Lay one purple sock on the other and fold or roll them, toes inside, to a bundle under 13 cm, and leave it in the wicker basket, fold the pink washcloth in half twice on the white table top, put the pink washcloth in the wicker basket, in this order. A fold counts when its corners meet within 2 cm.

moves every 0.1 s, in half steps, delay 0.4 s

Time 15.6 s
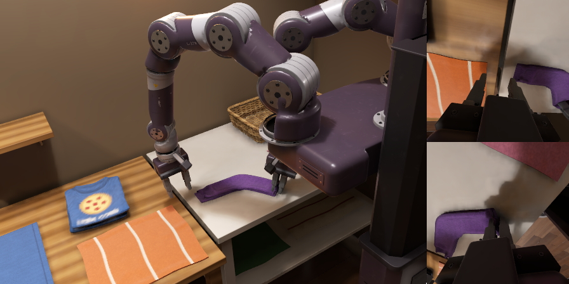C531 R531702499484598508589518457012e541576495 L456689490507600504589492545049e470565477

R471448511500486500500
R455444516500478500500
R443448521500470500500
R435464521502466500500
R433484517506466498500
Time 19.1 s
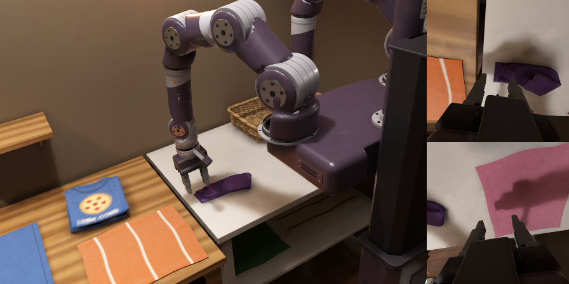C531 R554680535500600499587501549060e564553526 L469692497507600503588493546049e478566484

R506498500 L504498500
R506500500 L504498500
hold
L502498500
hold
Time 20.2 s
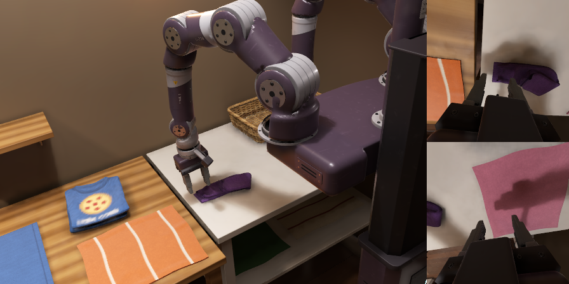C531 R555680535500600500587500549060e565554526 L470692497507600503588492546049e478566484

L504534498
L502524498502498500500
L502514498502498500500
L506506502
L512504505502500498484
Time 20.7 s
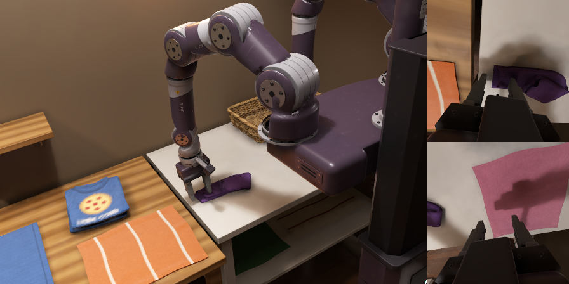C531 R555680535500600500587500549060e565554526 L470700497507600503588493548049e478573485

L518504507504500492500
L520504511507500488478
R502498500 L520504511507500486500
L516504509509500486492
L514506509506500490491
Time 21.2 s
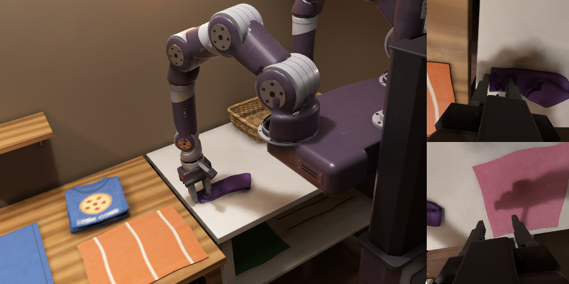C531 R555680534500600500587500549060e565554526 L471703497507600504587492549034e478577485

L512504505504500496495
L512498505
L512488505
L516470507500502498500
L524454509500504498500
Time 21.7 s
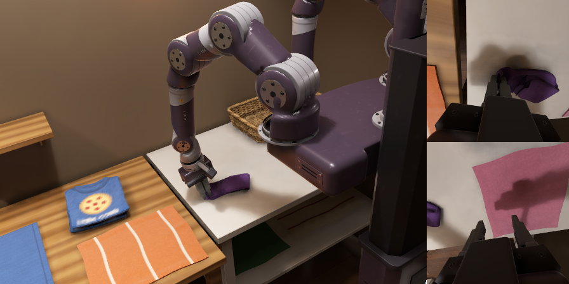C531 R555680534500600500587500549060e565554526 L475702499517598509586481548005e479578482

L533444514500508500490
L543440520500510500500
L553444526500516500500
L559456529500520498500
L563474527500524498500
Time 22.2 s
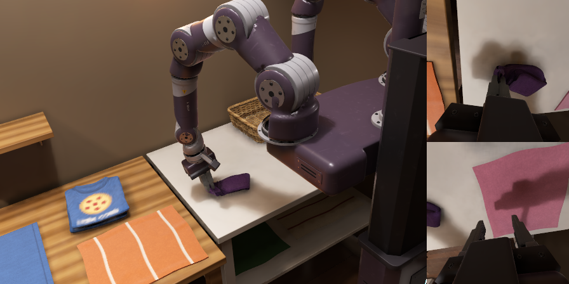C531 R555680535500600500587500549060e565553526 L478697501517598510586480547004e482573483

L561490523500526498500
L547502516500522498500
L530506507500514498500
L514504503502508500500
hold
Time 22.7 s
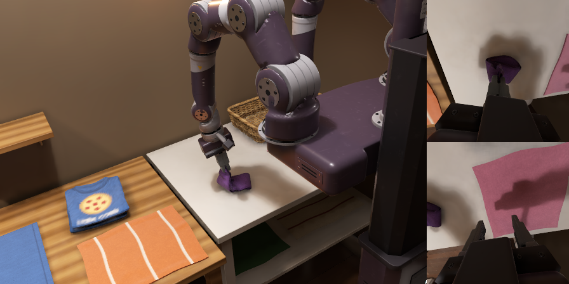C531 R555680535500600500587500549060e565553526 L492685508518598506593481532004e493561488

hold
hold
hold
hold
L500500498
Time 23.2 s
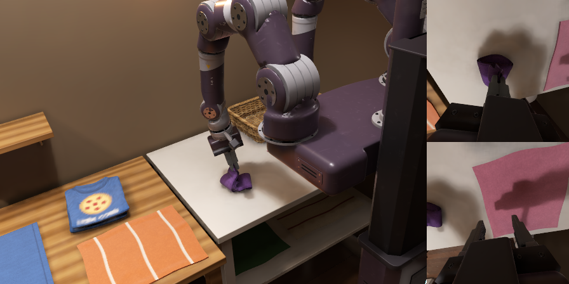C531 R555680535500600500587500549060e565553526 L499686510519598505596480521004e498562491

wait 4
L508504500500502500500
L516514501500504500500
L524524501500506500500
L528528503500506500500
L522524503500504500500
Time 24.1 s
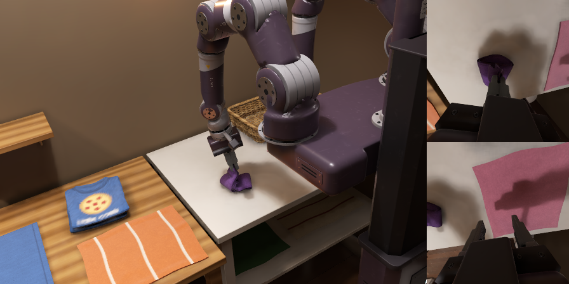C531 R555680535500600500587500549060e565553526 L498686510519598505596480521004e497562491

L514516501500504500512
L506508498
L502502498
hold
L504496500502500500512
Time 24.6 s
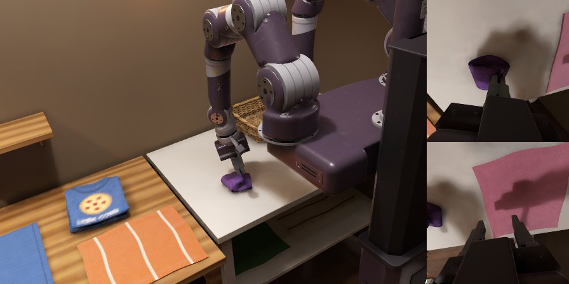C531 R555680535500600500587500549060e565553526 L503691511519598503596480517004e501568494

L516494503
L530492503500500500508
L536482504
L532472503
L510464500
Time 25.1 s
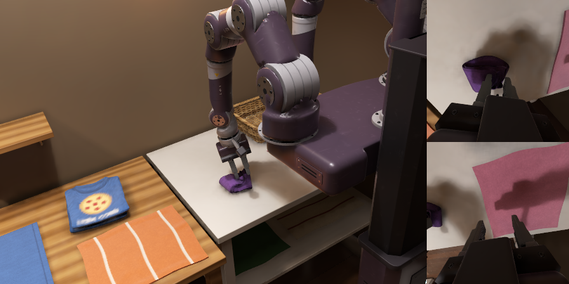C531 R555680535500600500587500549060e565553526 L505693511519598503597480516028e501569494

R500498498500498500500 L484460493500504500500
R492498494500494500500 L453462482502518502500
R480500489502488500506 L429470469502534504500
R467500482502480500500 L412482460502548508500
R455498478500472500505 L402494451504558510500
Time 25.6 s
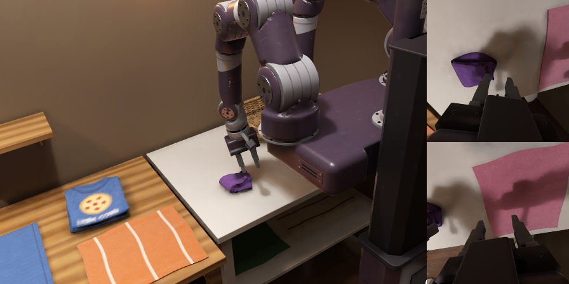C531 R555680535500600500587500549060e565553526 L511687512519598503597481516036e507563494

R449500474500468500500 L396500449503562512500
R447500472500468502504 L396500451503562512500
R447500474500468502500 L398500451501562514500
R447498474500466502505 L398500451499562516500
R449500474500466500500 L398498451501562514500
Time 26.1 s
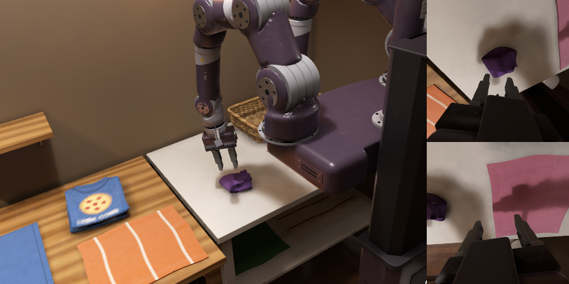C531 R549680532500600500580500559071e561554522 L494681506516599501598484487036e495557487

R447500474500468500505 L400498453504560510497
R447500474498468502500 L420498460504548508497
R447498474498468502504 L443498473502536508500
R451498474500468500500 L471498487500520506500
R451500474500468502505
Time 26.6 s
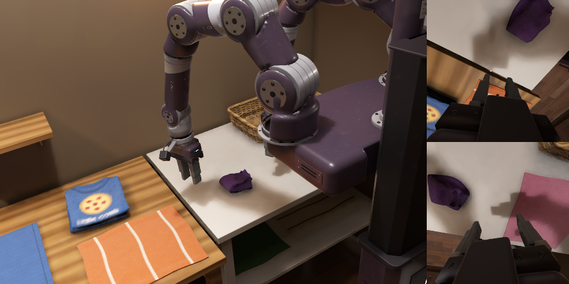C531 R533680525500600500555499584080e553556515 L463681492505600498571496430036e481558477

R449504474500470502500 L500498498500500502500
R447508474500474502500 L502498498
R445518473500482502500
R449528474500490502500
R461526480
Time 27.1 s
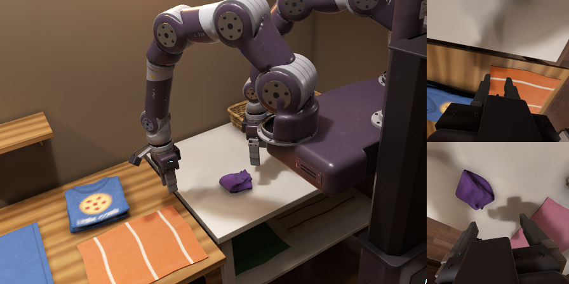C531 R518681517500600500527500596094e547560508 L450681486500600500550499413033e476560471

R475518487
R490508494
hold
hold
hold
